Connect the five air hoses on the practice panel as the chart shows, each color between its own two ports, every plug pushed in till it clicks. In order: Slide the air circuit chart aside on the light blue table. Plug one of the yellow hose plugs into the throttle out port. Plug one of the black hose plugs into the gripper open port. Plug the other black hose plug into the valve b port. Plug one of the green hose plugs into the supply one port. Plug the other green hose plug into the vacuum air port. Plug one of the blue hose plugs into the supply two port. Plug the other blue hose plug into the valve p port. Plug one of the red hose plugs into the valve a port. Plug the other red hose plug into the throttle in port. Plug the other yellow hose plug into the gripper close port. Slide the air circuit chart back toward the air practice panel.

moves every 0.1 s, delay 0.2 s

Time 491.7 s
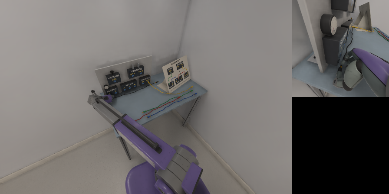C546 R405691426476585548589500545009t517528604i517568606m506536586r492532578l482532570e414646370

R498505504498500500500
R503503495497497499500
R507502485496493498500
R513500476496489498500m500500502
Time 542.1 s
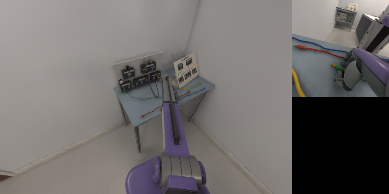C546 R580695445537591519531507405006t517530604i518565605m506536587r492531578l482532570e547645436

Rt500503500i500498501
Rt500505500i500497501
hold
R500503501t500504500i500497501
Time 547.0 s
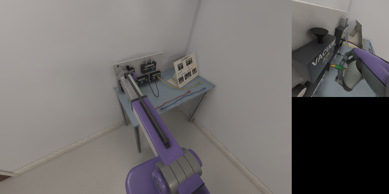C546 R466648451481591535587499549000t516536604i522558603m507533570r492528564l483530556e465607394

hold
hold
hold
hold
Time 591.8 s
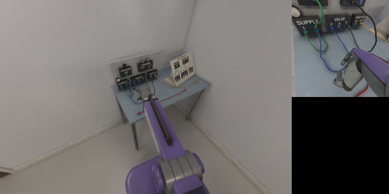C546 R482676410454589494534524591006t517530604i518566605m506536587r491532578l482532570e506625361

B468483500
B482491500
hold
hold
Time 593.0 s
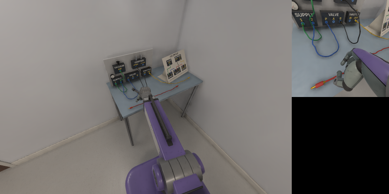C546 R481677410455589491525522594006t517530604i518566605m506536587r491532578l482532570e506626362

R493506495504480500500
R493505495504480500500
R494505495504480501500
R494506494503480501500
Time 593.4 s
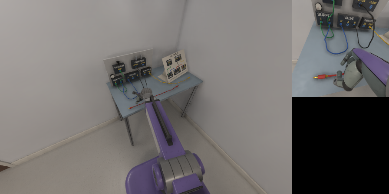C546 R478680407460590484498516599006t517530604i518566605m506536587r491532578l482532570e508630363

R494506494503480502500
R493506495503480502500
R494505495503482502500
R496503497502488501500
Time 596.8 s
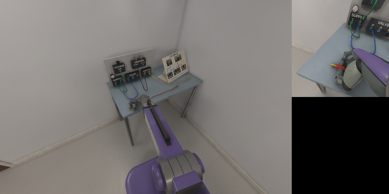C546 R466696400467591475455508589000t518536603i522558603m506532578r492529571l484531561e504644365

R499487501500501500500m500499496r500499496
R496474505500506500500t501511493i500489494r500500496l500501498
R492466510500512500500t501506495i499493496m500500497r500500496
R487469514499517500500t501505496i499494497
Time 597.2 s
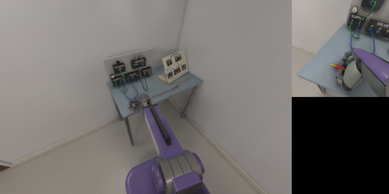C546 R465693400467591476456508589000t518536604i521559603m507531574r492528567l483530558e504642365

R484476517498519500500t501507495i499492495m500501498r500500497
R482481518497520500500t501508495i502490495m500501498
R483484516498519499500t501510494i503488493
R489489510499513499500t501511493i503487492
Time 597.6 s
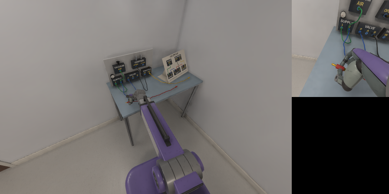C546 R460681406462591482478510597000t518536604i519559604m507532571r492528564l483531556e498633365

Rt501513492i500487491
hold
Rt502509494i502491494
Rt501505497i501494497l501500500
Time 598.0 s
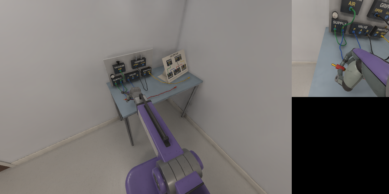C546 R456678410461591486493512599000t517536604i519558603m507532570r492528564l483531556e491629366

hold
hold
hold
B506496500
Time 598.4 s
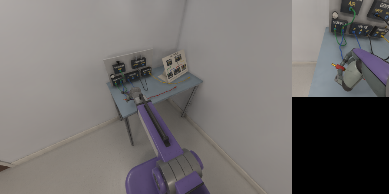C546 R456678410461591486492512599000t518536604i519559604m507532570r492528564l483531556e491629366

B518489500
B530482500
B540476500
B547471501
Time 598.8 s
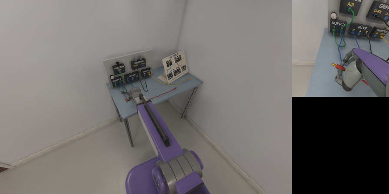C546 R456677410461591487493511599000t518536604i519559604m507532570r492528564l483531556e491629365

B550469501
B551469500
B548471500
Rt499505497l500500501 B541475501
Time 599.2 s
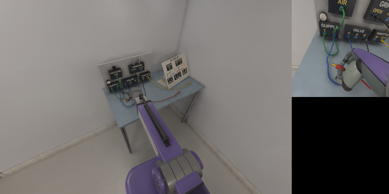C546 R456678410461591486492512599000t518536604i519559604m507532570r492528564l483531556e490629363

B532480501
B521487500
hold
hold
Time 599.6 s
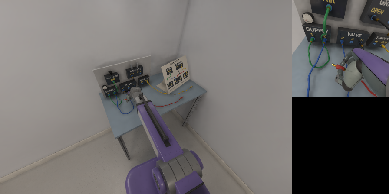C546 R456678409461591486492512599000t517536604i519559604m507532570r492528564l483531556e490629364

hold
hold
hold
hold
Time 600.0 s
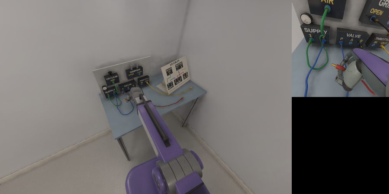C546 R456678410461591486492512599000t516536604i519559604m507532570r492528564l483531556e491629366

Ri502493496
hold
R502500504500504500500
R504500510499512500500
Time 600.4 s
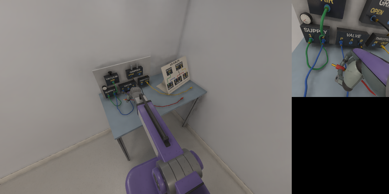C546 R456678410461591486492512599000t516536604i519559604m507532570r492528564l483531556e491629366

R505501515498518500500
R505501518497520500500
R505501518498520500500t500506496i500492495l501500501
R505501518498520500500t501507495i501490494
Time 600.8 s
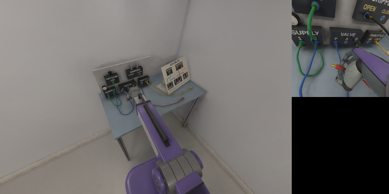C546 R457679415458590492513515598000t516536604i520559604m507532570r492528564l483531556e488629368

R505501518498521501500t501509495i502489493
R505501518498521501500t501510494i502488492
R505501518498520501500t501512493i500488492
R505501518499520501500t503513492i496491495
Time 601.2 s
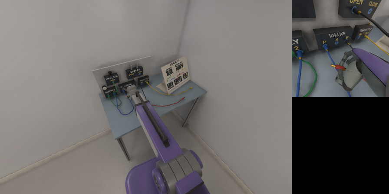C546 R459679422456590500537518591000t516536604i524557603m507532570r492528564l483531556e485629372

R504501518499520501500i498490494
R503502519498520501500t504513491i500489493
R501504521498521501500
R500505521499520501500
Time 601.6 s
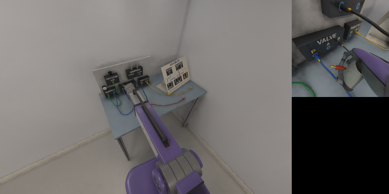C546 R460680430456589511560520577000t514537605i521557603m507532570r492528564l483531556e480629377

R500505521499520501500
R500505521499519501500
R499504517499515501500t503511491i501489493
R499502510500509501500t503513490i501488492
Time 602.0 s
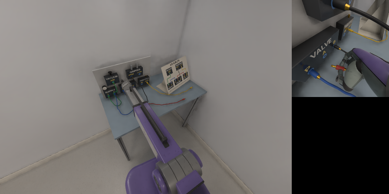C546 R460682439459589521579523557000t515536605i520557603m507532570r492528564l483531556e473631386

R500500503500504500500t504511492i501490494
R501499500t503507494i500494496
Rt502505495i499496497
Rt502505495
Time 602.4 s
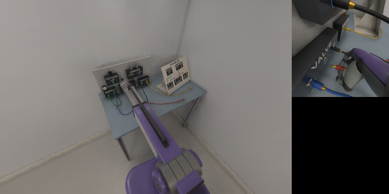C546 R460683443461589525585524547000t516536605i521558603m507532570r492528564l483531556e469632392

Ri501494497
hold
hold
hold
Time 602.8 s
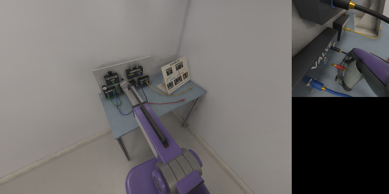C546 R460683443461589525585524547000t517537604i519560604m507532570r492528564l483531556e469632392

R497498506497501499500t500504497
R494498511495501497500
R493498512496501498500
R496499508
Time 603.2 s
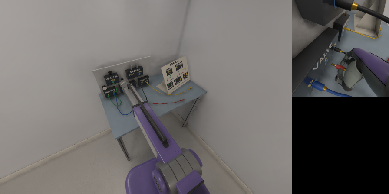C546 R459683445462590523585524546000t517537604i520560604m507532570r492528564l483531556e468631393

R498499505
R499499504
hold
hold
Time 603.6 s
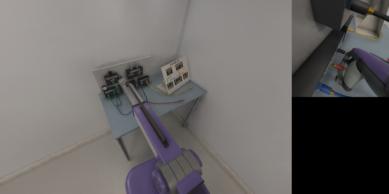C546 R457683448463591521586524545000t517536604i520560604m507532570r492528564l483531556e465630399

hold
R499498501t501507496i501490494
R498498503i501489493
R497498504t501509495i502488493
R497499504t502511493i503486491
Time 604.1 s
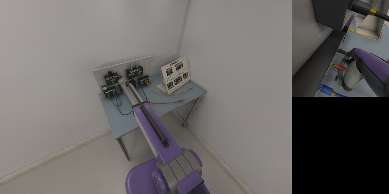C546 R457683448463591521586524545000t516537603i519560604m507532570r492528564l483531556e464630400

R497499504t503513492i504484490
R497499504t503516490i504483488
Rt503518488i504482486
Rt504520486i505480484
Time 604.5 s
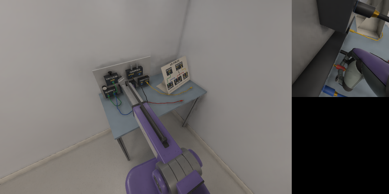C546 R456683450463591521586524545000t516537604i519559603m507532570r492528564l483531556e463630401

Ri505481485
Ri504481486
hold
R498500502
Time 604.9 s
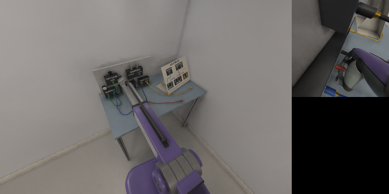C546 R456683450463591521586524545000t515537604i519557602m507532570r492528564l483531556e463630402

R497501504
R496501505
R495501506
R494501506
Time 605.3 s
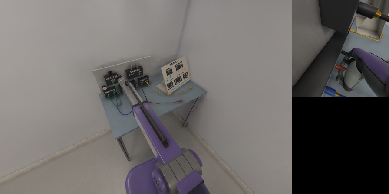C546 R456683451463591521586524544000t515537604i520558602m507532570r492528564l483531556e463631402

R493501507
R493502507
R493502506
hold
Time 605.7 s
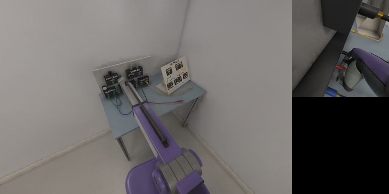C546 R455683452463591521586524544000t515537604i520558602m507532570r492528564l483531556e462631403

hold
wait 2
R496502502t503511494i502490494r500500499
R498502499t499500500i500499500r500500501l500500501
R498502498t500499500i500501500r499500500l499500500
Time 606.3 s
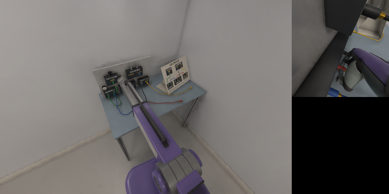C546 R454683452463591522586524544000t514537604i519558602m507532570r492528564l483531556e461631404

Rr500500499l500500499
Rt500499499r500500499l501500500
Rt500498500i500500501l501500500
Rt500494501i500503501m500500501r500500501l500500501
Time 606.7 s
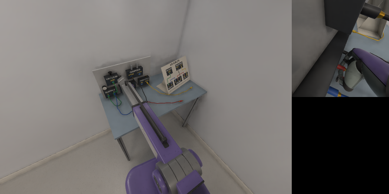C546 R455683451463591521586524545000t514536604i519560602m507532570r492528564l482531556e462631402

R500500498t501493500i499505503m500501508r500500505l500500506
R505494488t502495500i498506503m500501511r499501509l500500510
R511486474501500499500t502499500i498505503m499502511r499501507l500499508
R515482459503500498500t502501500m499503509r499501504l500501506
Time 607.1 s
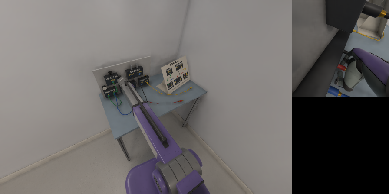C546 R455683451463591521586524545003t515530604i519564604m507533574r492528567l483531559e462631402

R516483449504500498500i500500501m500501503r500501503l500502504
R518487444504502498500i500498499m500501503r500501503l500502504
R520491443504506498500m500501503r500501503
R523494443503509498500i500498499r500501502
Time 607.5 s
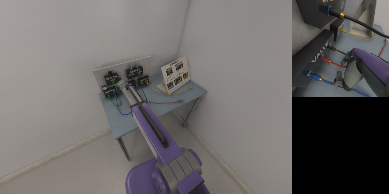C546 R460677434465591525587521546006t517530604i517568606m506535583r492530574l482532566e467627387

R525495443501512498500r500501502l500500502
R525495444500513497500i500499500m500501501
R525495446500514497500
R525496451501515497500l500500502
